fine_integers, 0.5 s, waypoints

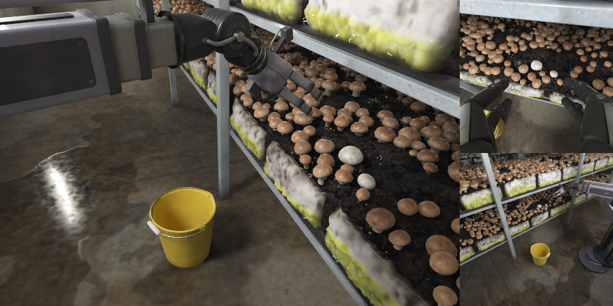R 681 -358 918, 66 -38 -64, -50 -87 0, 88, tips 18 -52 147, 18 52 147, -18 52 147, -18 -53 147. Camera 17 -509 1193, 76 36 -54, 42 -91 0
68138,-35787,91839,25773,-6833,11987,8836,1842,-5243,14654,1842,5194,14689,-1842,5193,14689,-1842,-5256,14686

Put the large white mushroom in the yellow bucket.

68140,-35807,79326,25619,-6787,12214,8832,1842,-5300,14658,1842,5156,14692,-1842,5156,14692,-1842,-5279,14680
